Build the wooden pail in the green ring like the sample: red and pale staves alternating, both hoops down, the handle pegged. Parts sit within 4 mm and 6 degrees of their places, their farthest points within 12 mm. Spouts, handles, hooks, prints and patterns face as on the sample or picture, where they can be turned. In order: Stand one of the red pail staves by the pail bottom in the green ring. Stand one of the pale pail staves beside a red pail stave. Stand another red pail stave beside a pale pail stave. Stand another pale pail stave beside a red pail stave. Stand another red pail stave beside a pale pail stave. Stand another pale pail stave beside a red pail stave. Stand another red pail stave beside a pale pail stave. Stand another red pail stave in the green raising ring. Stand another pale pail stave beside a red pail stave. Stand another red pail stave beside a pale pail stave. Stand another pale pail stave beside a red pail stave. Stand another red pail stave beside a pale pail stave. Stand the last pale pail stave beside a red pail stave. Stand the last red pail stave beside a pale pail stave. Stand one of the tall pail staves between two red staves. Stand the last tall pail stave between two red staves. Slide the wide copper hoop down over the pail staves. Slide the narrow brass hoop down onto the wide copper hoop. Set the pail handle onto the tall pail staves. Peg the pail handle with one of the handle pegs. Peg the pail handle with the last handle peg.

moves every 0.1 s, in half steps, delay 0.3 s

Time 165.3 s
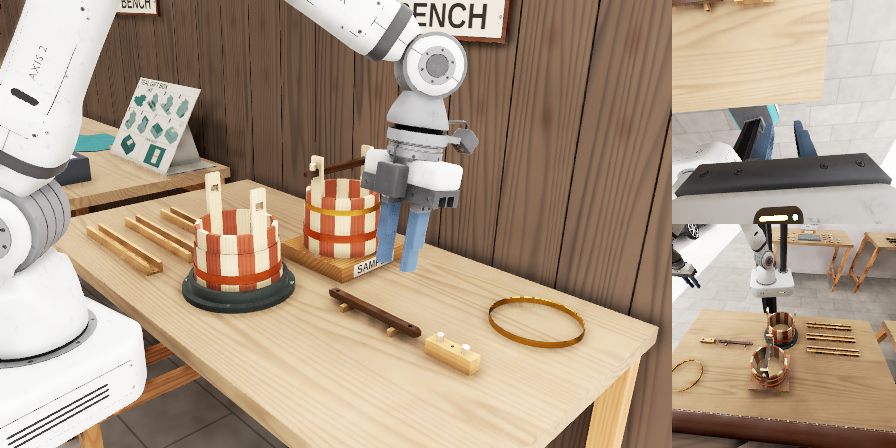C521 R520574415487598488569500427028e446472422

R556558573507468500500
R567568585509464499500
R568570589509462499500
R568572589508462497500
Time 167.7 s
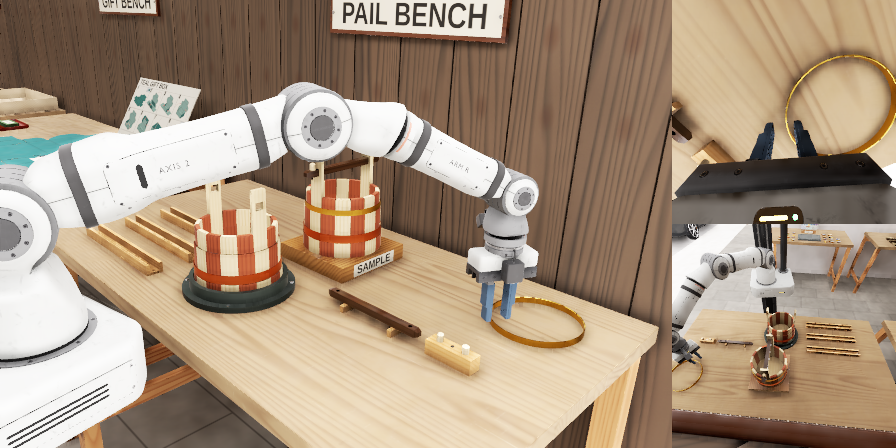C521 R574631486500600500596500528028e494538455

R500506500500500500500
hold
hold
hold
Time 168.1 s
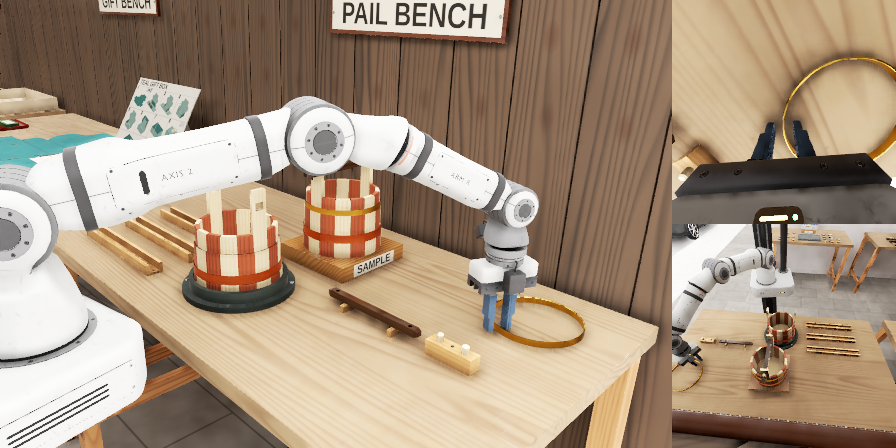C521 R575636486500600500595500531021e494543456

R499494498
R497476499
R489454502500498500500
R462430509500496500500
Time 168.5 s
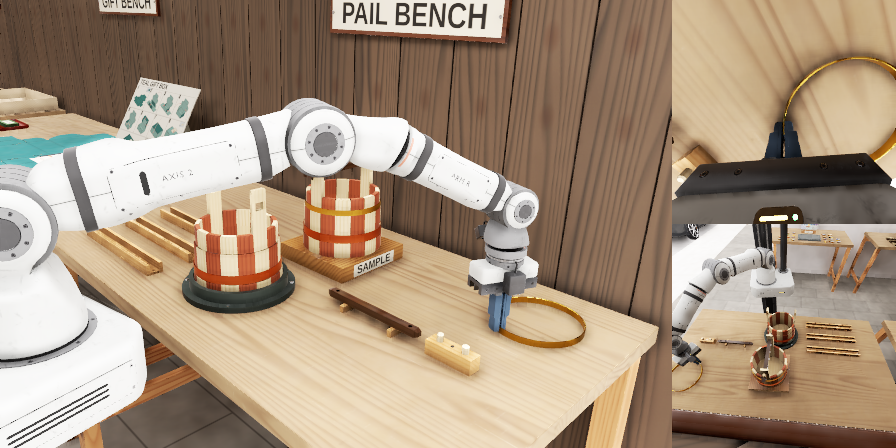C521 R575636487500600500595500531002e495543456

R430416514500494500500
R404414519500492500500
R392422522500490500500
R388428523500490500500
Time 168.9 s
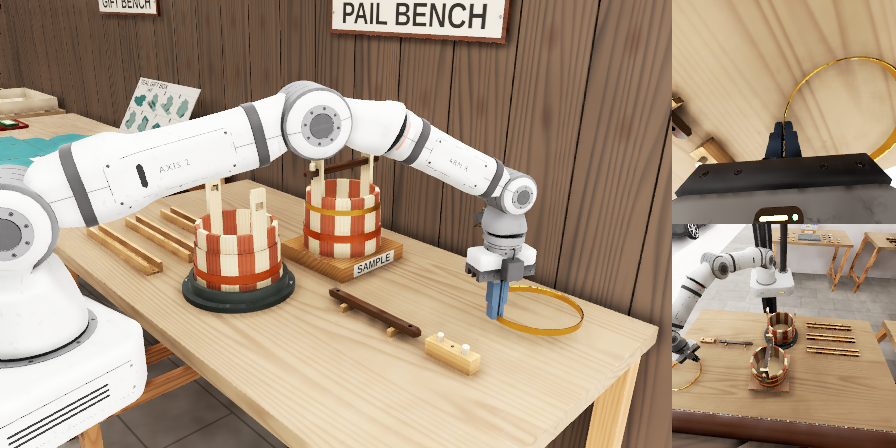C521 R572629487499600500595501532002e492534456

R385428522500490500500
R386428521500490500500
R388430523501490502500
R388430523499490503500
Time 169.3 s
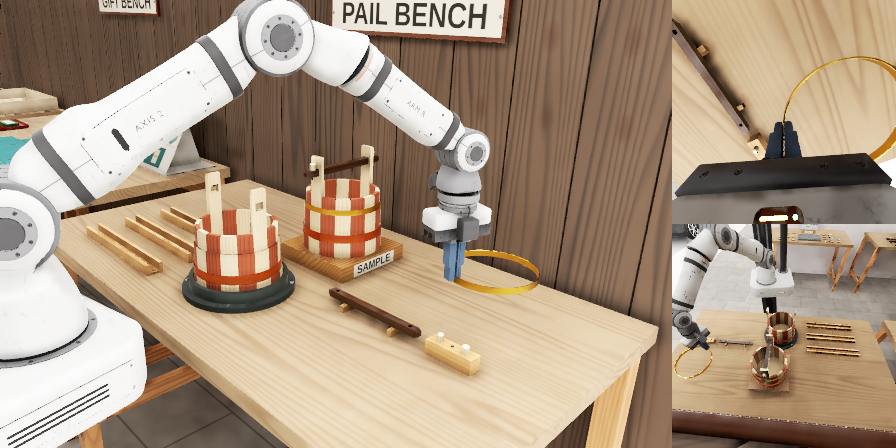C521 R551612491500600500592500538002e478507457

R386428524498490501500
R386428524500490500500
R388428523501490502500
R388428523501490502500
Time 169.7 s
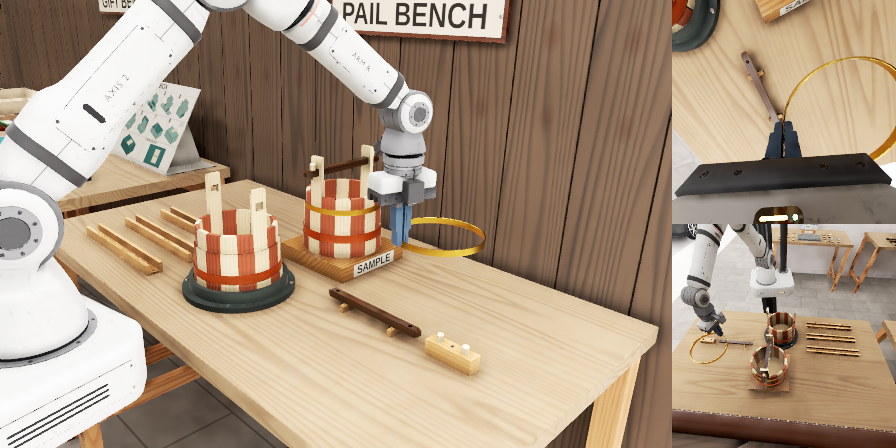C521 R527598496500600500589500545002e460488456

R386430524500490500500
R383436523500490500500
R381442525499490503500
R375456526499488503500
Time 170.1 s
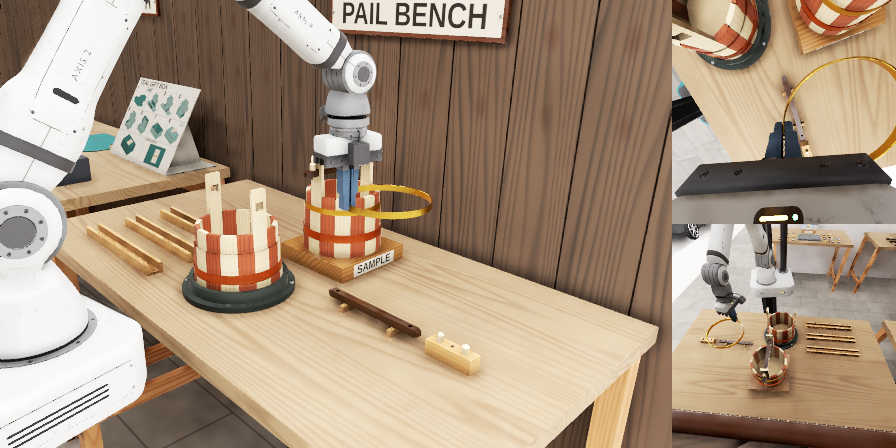C521 R504583500500600500586500551002e441475452

R372472529500488500500
R369490528500488500500
R369504528501488502500
R372514529501488502500
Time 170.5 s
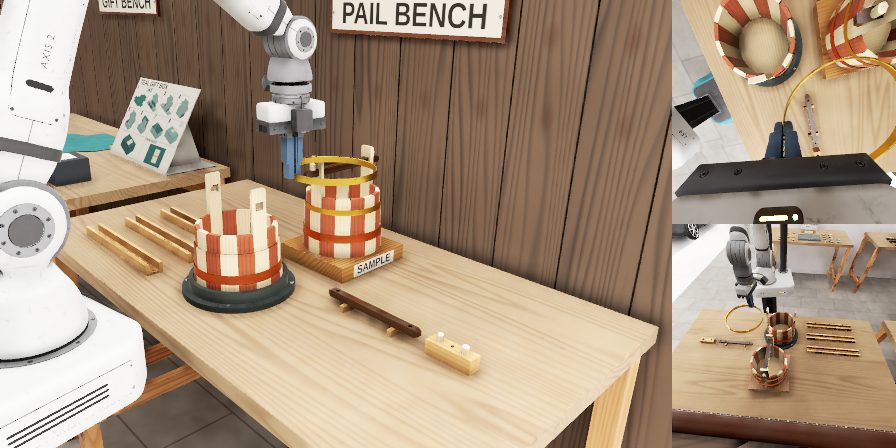C521 R479571505500600499582501558002e424467445

R380516526501490502500
R405512521501492502500
R435508515501494502500
R468504510
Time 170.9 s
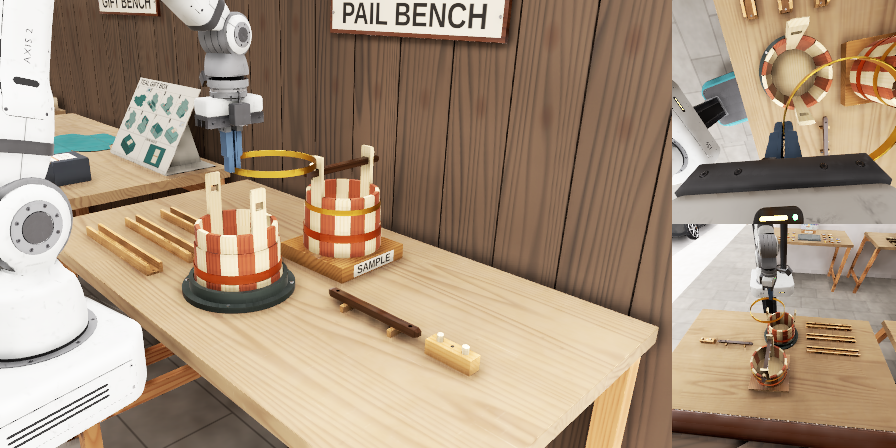C521 R452571510500600499576500565002e413465441

hold
hold
hold
hold
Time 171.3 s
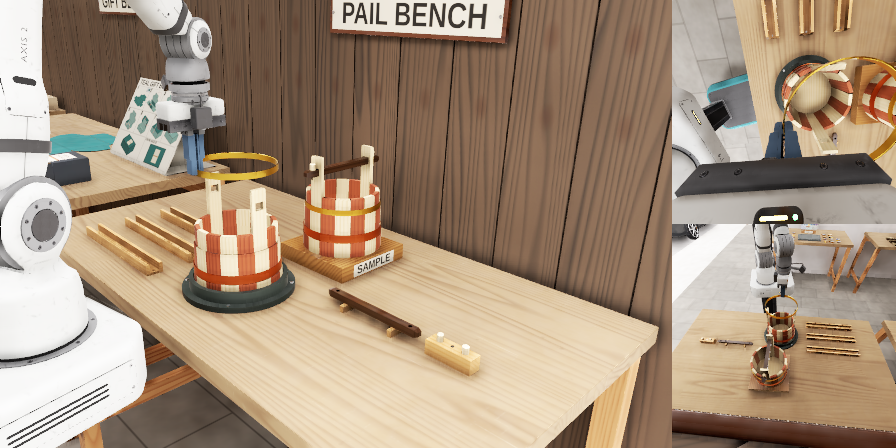C521 R437573512500600499573501568002e409464440

R499512498498500501500
R501526497
R501534497498500501500
R502534499
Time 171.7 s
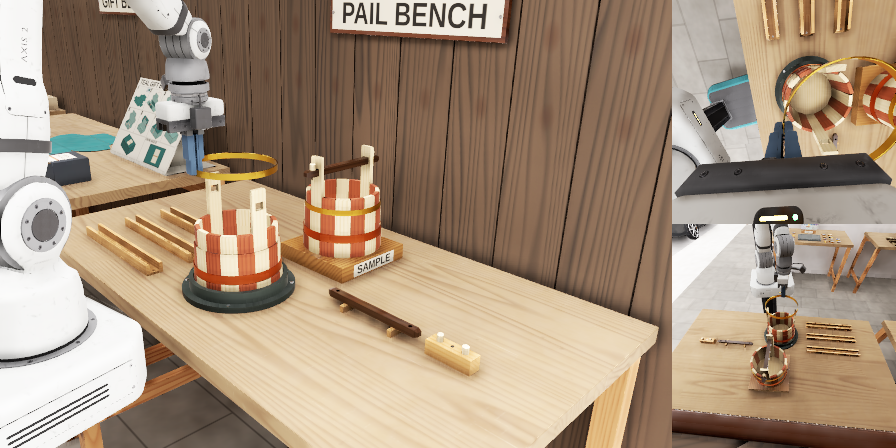C521 R437574513499600499573501568002e409464440

R500540500
R500552500
R500564500
R500568500
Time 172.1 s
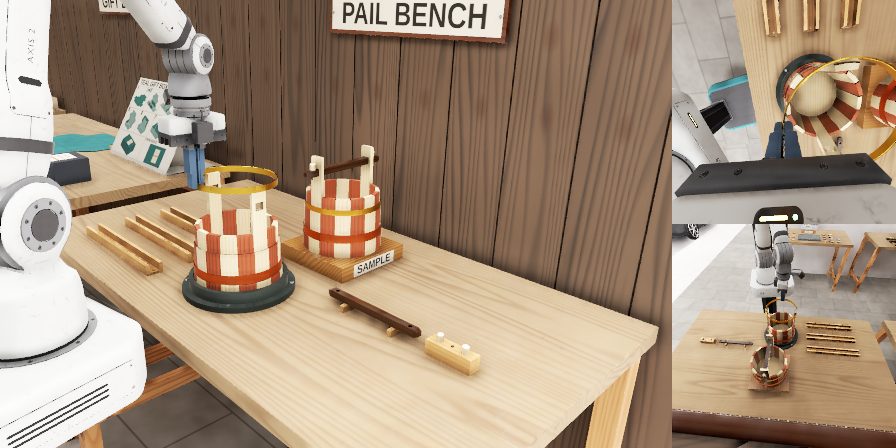C521 R437581512498600498573503568002e411465444

R498560501
R498546501
R500534500
R499526498
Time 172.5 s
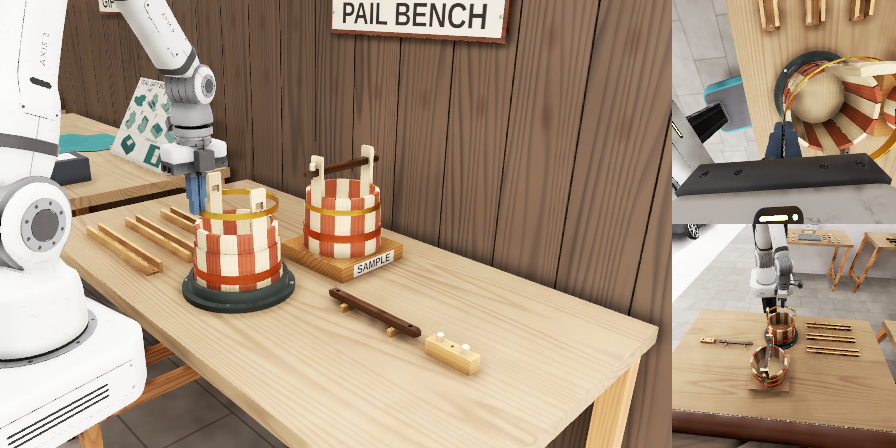C521 R437594512498600498573503568002e414468452

R500514500
hold
hold
hold
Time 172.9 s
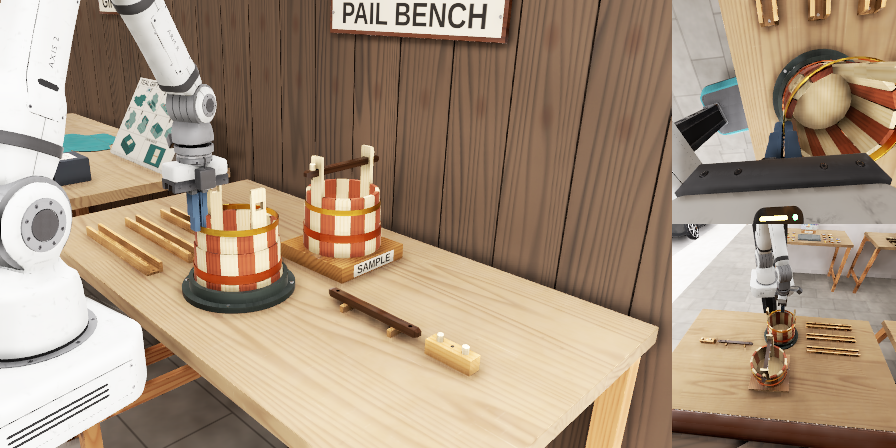C521 R437601512499600498573502568002e416470458

R503500501501500502513
hold
hold
hold
hold
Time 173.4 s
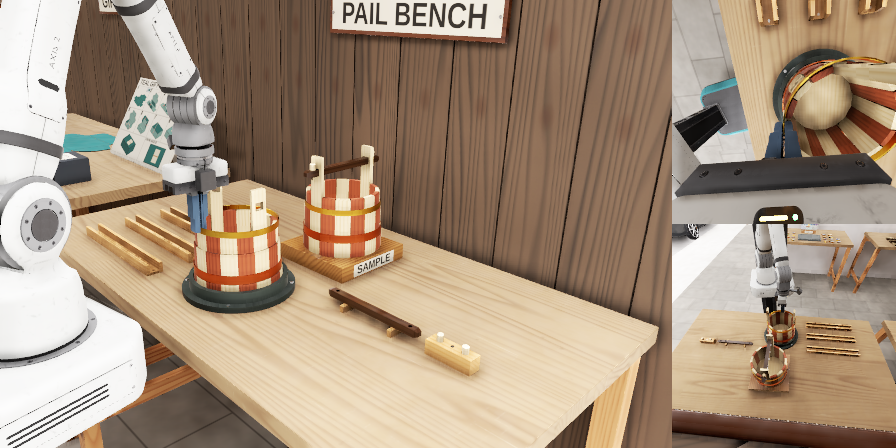C521 R437601512498600498573503568002e417470458

hold
R500496500500498500500
R500484500500494500500
R500470500500484500540
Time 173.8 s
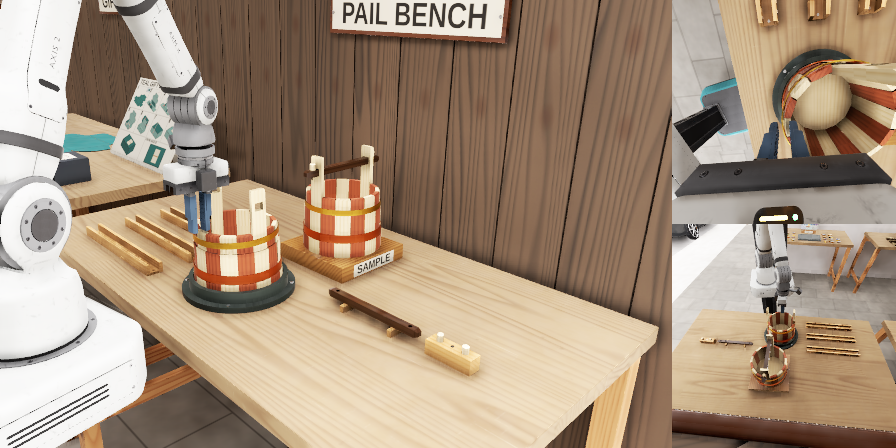C521 R437601512498600499573503568015e417470458

R500464500500460500540
R500462500500436500540
R500458500502416499540
R501452502502404499540
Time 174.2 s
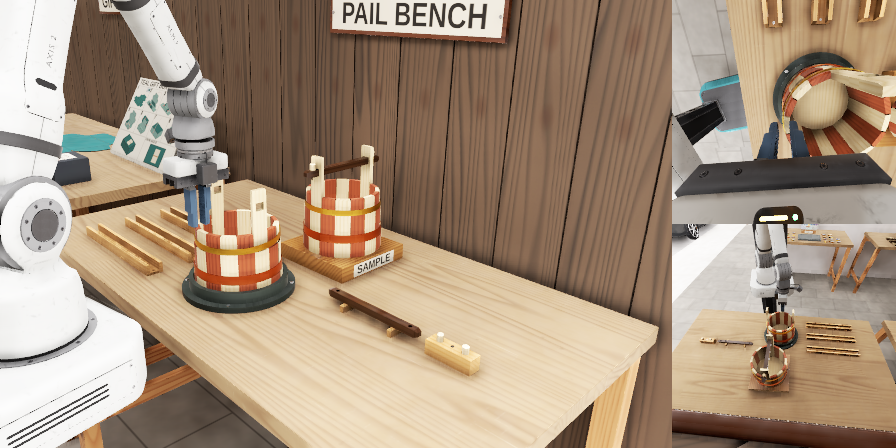C521 R437597512498600498567502574015e416469456

R501450502500398500540
R503450501500396500540
R502452499500398500540
R502454499500404500540
